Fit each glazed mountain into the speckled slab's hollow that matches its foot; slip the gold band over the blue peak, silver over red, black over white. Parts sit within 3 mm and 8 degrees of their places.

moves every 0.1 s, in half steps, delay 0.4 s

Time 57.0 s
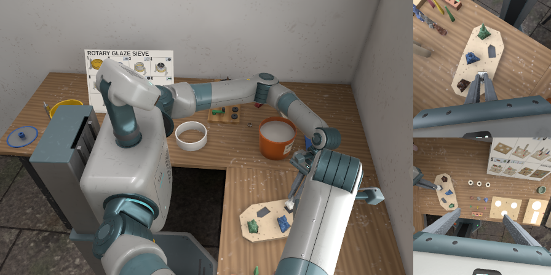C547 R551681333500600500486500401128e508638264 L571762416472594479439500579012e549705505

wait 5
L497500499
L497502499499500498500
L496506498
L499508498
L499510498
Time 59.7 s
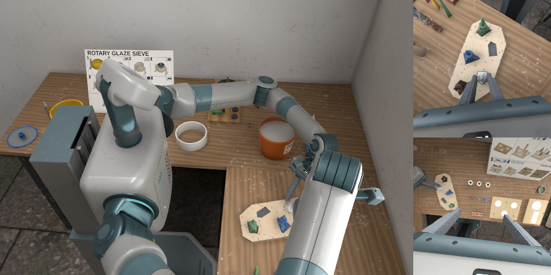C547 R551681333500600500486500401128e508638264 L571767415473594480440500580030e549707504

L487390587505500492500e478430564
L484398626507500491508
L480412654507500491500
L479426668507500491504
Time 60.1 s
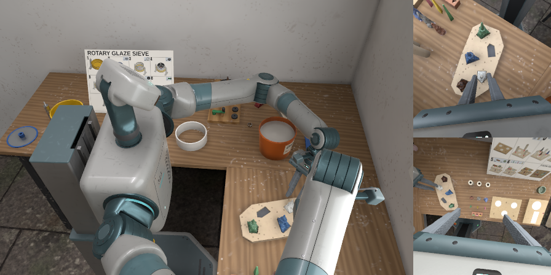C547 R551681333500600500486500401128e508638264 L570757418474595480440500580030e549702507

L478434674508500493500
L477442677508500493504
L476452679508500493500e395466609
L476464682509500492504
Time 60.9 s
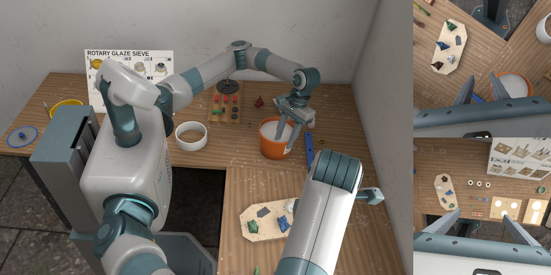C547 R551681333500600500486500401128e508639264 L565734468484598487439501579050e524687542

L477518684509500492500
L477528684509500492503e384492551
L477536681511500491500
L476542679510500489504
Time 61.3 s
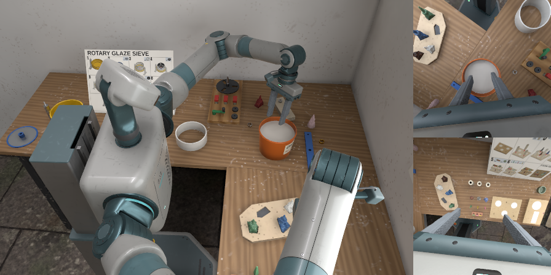C547 R551681333500600500486500401128e508639264 L562733497490599490439501580059e504686555

L477548677510500489500
L477550669508500490503
L479548657508500490500
L483538629
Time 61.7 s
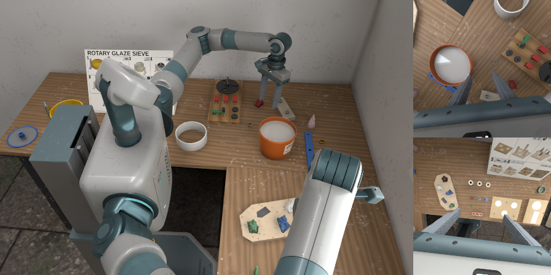C547 R551681333500600500486500401128e508638264 L559738526494600494439501580066e485685563

L486528594506500494500
L491516559
hold
hold
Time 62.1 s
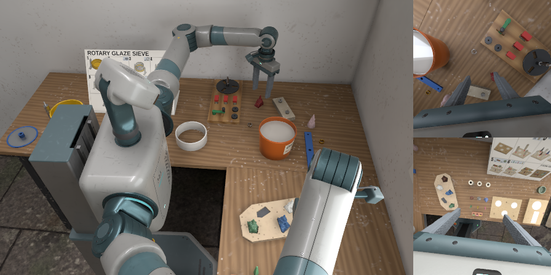C547 R551681333500600500486500401128e508638264 L555746552499600498439501580069e472684566

hold
L499498498502500499500
L499498498
hold
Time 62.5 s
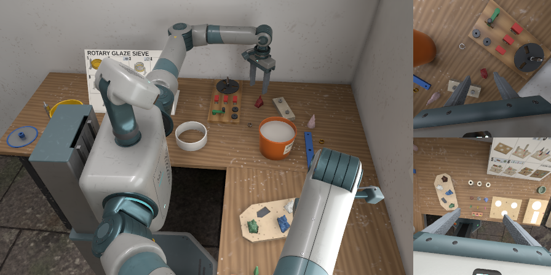C547 R551681333500600500486500401128e508638264 L554749559500600499439501580069e469683566

hold
hold
hold
hold
hold
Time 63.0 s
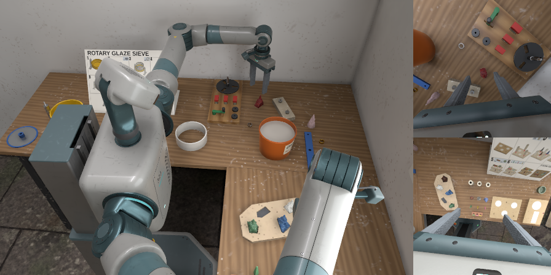C547 R551681333500600500486500401128e508638264 L555749560500600500439500580069e469683566

L497496495
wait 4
L501508502500500500497
L507520508
L514546515500500500486
L519566521500500500472
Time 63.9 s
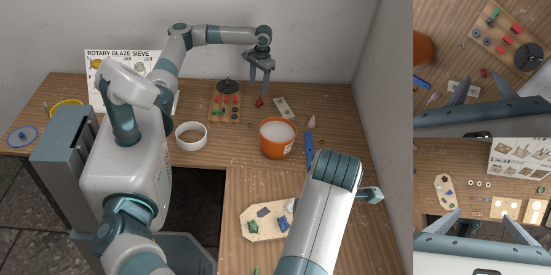C547 R551681333500600500486500401128e508638264 L554749559500600500440500580069e469683566

L519576521
L515576517502500499494
L508562509
L500546504
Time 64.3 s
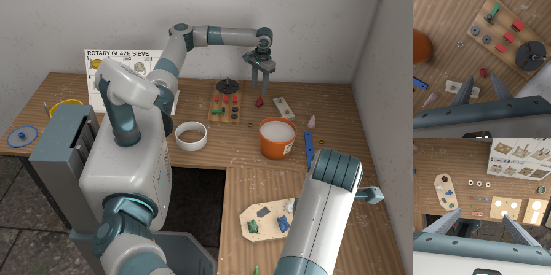C547 R551681333500600500486500401128e508638264 L556755561500600499439500580038e471685566

hold
L499512498
hold
hold
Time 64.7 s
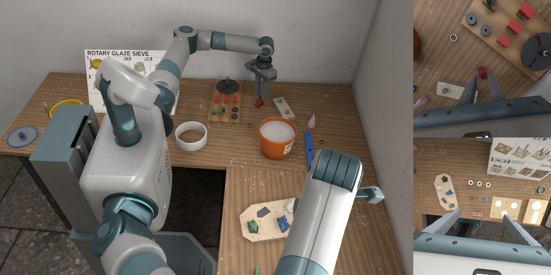C547 R551681333500600500486500401128e508638264 L559766564500600500439500580032e474687565

hold
hold
L496496498500500500477
hold
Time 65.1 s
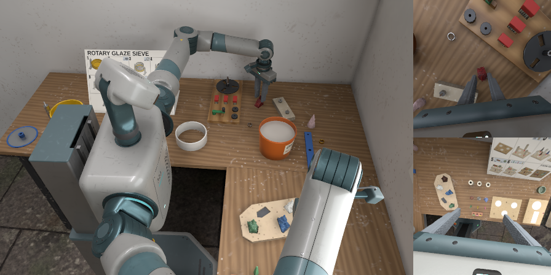C547 R551681333500600500486500401128e508638264 L559768564500600500439500580032e474687565

hold
hold
L499498498
hold
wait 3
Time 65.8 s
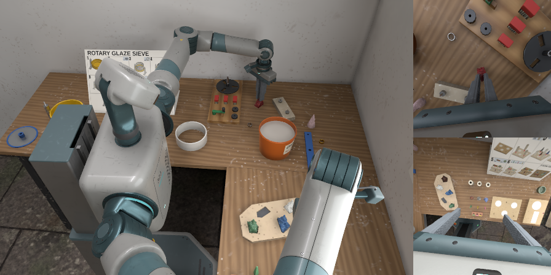C547 R551681333500600500486500401128e508638264 L558768564500600500439500580011e474687565

hold
L499484498500498500500
L499466498500494500500
L499432498500484500500
L498402492500474500500
L500374472500460500500
L502358445500446500500
L507366410500432500500
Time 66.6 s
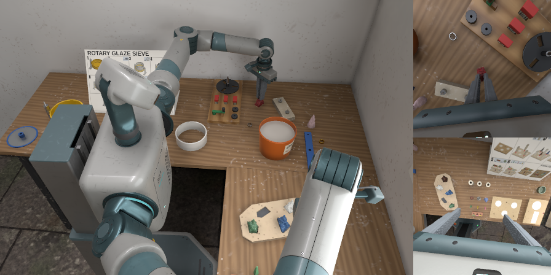C547 R551681333500600500486499401128e508638264 L559764564500600500437500578011e474686565

L511384377500424500500
Re502500503 L513408353500418500500e562492487
L513424339498416501500
L514434331498416501500
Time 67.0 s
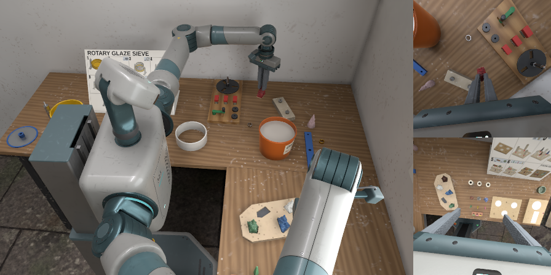C547 R550681333500600500486499401128e508638264 L559743557501600500419501558011e475684565

L512442328499416503500
L510450324499414503500
L508456321498414501500
L502466320498412501500e613488447
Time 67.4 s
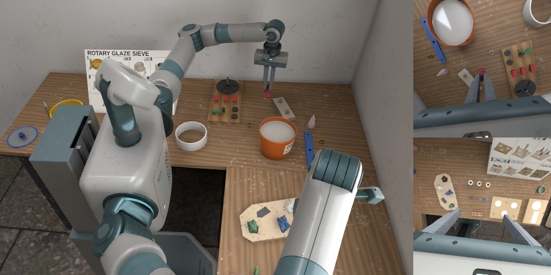C547 R551681333500600500486499401128e508638264 L562730533501600500401501517011e484683563

L494474317498412501500e615484439
L488486316498410501500e612470434
L482496317498410501500e609466428
L476508319498410501500e610470418
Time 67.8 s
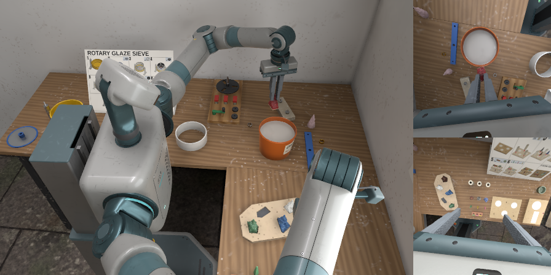C547 R551681333500600500486499401128e508638264 L564723505501600500405501470011e501682556

L468518321498410501500e608480412
L460530324498412501500e608488403
L457538326498414501500
L452546329497414499500
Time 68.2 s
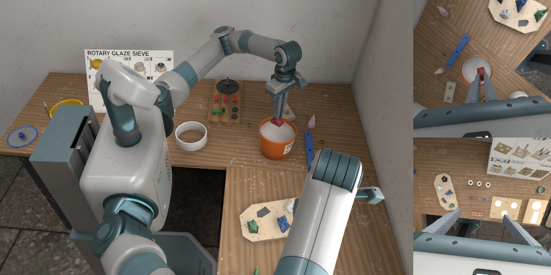C547 R551681333500600500486499401128e508638264 L562722477501600501430501428011e518678546

L451552331497416499500
L449558332496416500500
L450566337497416502500
L452584349497420502500
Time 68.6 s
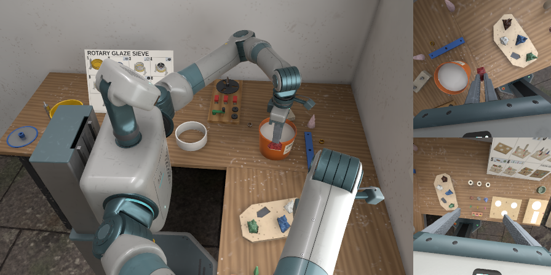C547 R551681333500600500486500401128e508638264 L557727450501600501471501404011e535676530

L456602368498426501500
L467616406497442499500
L479620441497458499500
L488600472497474499500
